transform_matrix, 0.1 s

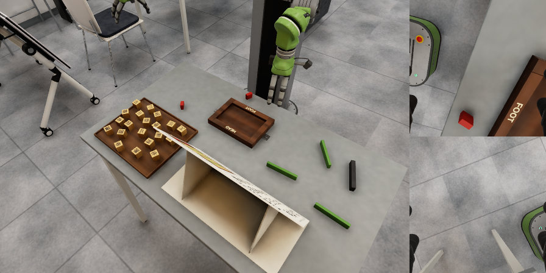R 490 -452 222, -16 -35 -92, -90 43 0, 126, tips 18 -74 147, 18 74 147, -18 74 147, -18 -74 147. L 477 270 95, 0 0 -100, 97 24 0, 126, tips 18 74 147, 18 -74 147, -18 -74 147, -18 74 147. Base. Camera 1248 534 782, -49 -41 -77, -58 81 -6
right matrix: -0.394 -0.904 -0.165 0.490 -0.835 0.427 -0.347 -0.452 0.384 0.001 -0.923 0.222; gripper: 0.126; thumb: 0.018 -0.074 0.147; index: 0.018 0.074 0.147; middle: -0.018 0.074 0.147; ring: -0.018 -0.074 0.147
left matrix: -0.244 0.970 -0.002 0.477 0.970 0.244 0.003 0.270 0.004 -0.001 -1.000 0.095; gripper: 0.126; thumb: 0.018 0.074 0.147; index: 0.018 -0.074 0.147; middle: -0.018 -0.074 0.147; ring: -0.018 0.074 0.147
base: 0.000 0.000 0.000

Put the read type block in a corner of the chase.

right matrix: -0.394 -0.904 -0.166 0.489 -0.833 0.428 -0.350 -0.448 0.388 0.000 -0.922 0.224
left matrix: -0.243 0.970 -0.001 0.476 0.970 0.243 -0.003 0.273 -0.003 -0.002 -1.000 0.094
base: -0.004 0.049 0.103
